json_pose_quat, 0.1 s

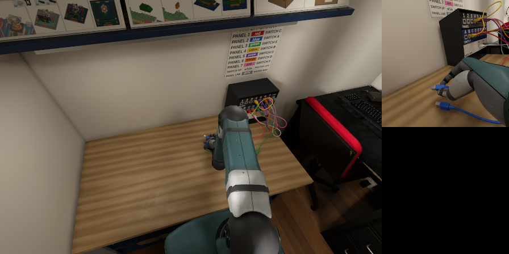R 646 -129 851, 79 32 -53, 48 -86 20, 1, tips 12 33 124, 16 55 126, 7 44 65. Base. Head -15 49. Camera 16 153 1724, 64 -17 -75, -26 -97 0
{"arm": {"position": [0.646, -0.129, 0.851], "rotation": [0.036, -0.833, -0.266, -0.484], "gripper": 0.001, "thumb": [0.012, 0.033, 0.124], "index": [0.016, 0.055, 0.126], "middle": [0.007, 0.044, 0.065]}, "base": [0.000, 0.000, 0.000], "head": [-0.259, 0.850]}

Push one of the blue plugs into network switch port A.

{"arm": {"position": [0.638, -0.159, 0.891], "rotation": [-0.087, -0.812, -0.340, -0.465], "thumb": [0.014, 0.047, 0.120], "index": [0.019, 0.041, 0.121], "middle": [0.006, 0.044, 0.063]}}
